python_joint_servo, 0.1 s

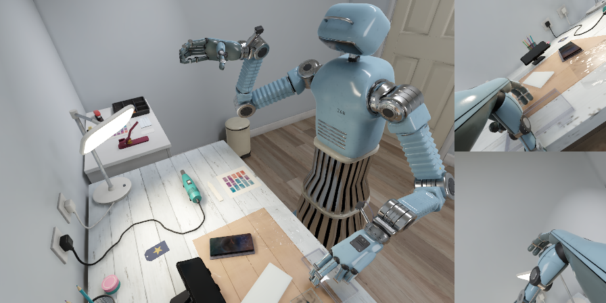R joints 61 35 8 133 20 -94 86, 565 -164 1308, 64 70 -32, 77 -55 33, 108, tips 16 23 126, 25 155 127, 7 155 127, -11 156 122, -28 156 103. L joints -11 30 21 120 42 -55 -5, 443 372 780, 8 -4 -100, -100 0 -8, 108, tips 16 -26 126, 26 -152 127, 7 -152 127, -9 -63 72, -21 -61 63. Torso joints 342. Camera 828 601 1502, -31 -76 -57, -90 44 -9
right.servo_j([1.058, 0.613, 0.137, 2.328, 0.343, -1.645, 1.507])
right.gripper.move(0.108)
right.move_thumb(0.016, 0.023, 0.126)
right.move_index(0.025, 0.155, 0.127)
right.move_middle(0.007, 0.155, 0.127)
right.move_ring(-0.011, 0.156, 0.122)
right.move_little(-0.028, 0.156, 0.103)
left.servo_j([-0.194, 0.519, 0.363, 2.087, 0.733, -0.965, -0.080])
left.gripper.move(0.108)
left.move_thumb(0.016, -0.026, 0.126)
left.move_index(0.026, -0.152, 0.127)
left.move_middle(0.007, -0.152, 0.127)
left.move_ring(-0.009, -0.063, 0.072)
left.move_little(-0.021, -0.061, 0.063)
torso.move(0.342)

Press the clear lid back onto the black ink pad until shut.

right.servo_j([1.055, 0.612, 0.138, 2.329, 0.342, -1.643, 1.507])
left.servo_j([-0.198, 0.509, 0.350, 2.064, 0.729, -0.936, -0.097])
left.move_middle(0.006, -0.152, 0.127)
left.move_ring(-0.009, -0.063, 0.071)
left.move_little(-0.020, -0.061, 0.063)
